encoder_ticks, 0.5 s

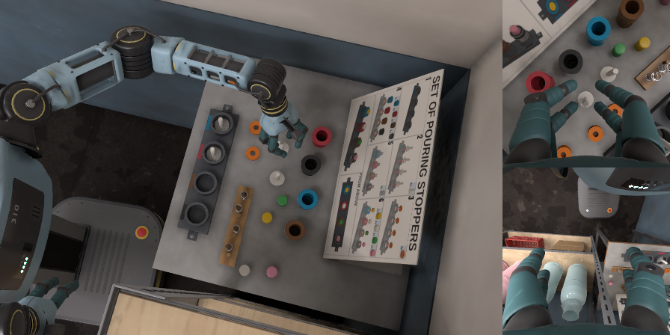R joints 106 42 -54 132 -46 113 -166, 234 -133 348, 0 0 -100, 0 100 0, 112, tips 19 -66 131, 19 66 131, -19 66 131, -19 -66 131. L joints 48 50 -37 77 -105 80 -126, 590 332 86, 28 -31 -91, -73 -68 0, 24, tips 19 20 131, 19 -20 131, -19 -20 131, -19 20 131. Torso joints 686. Base. Camera 573 -37 1295, -5 24 -97, 99 16 -1
3259,2530,1434,3555,1523,3333,154,112,19,-66,131,19,66,131,-19,66,131,-19,-66,131,2592,2621,1631,2924,856,2959,619,24,19,20,131,19,-20,131,-19,-20,131,-19,20,131,686,0,0,2048

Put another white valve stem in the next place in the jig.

3258,2530,1433,3554,1522,3333,153,112,19,-66,131,19,66,131,-19,66,131,-19,-66,131,2578,2618,1625,2916,850,2935,611,24,19,20,131,19,-20,131,-19,-20,131,-19,20,131,686,0,0,2048
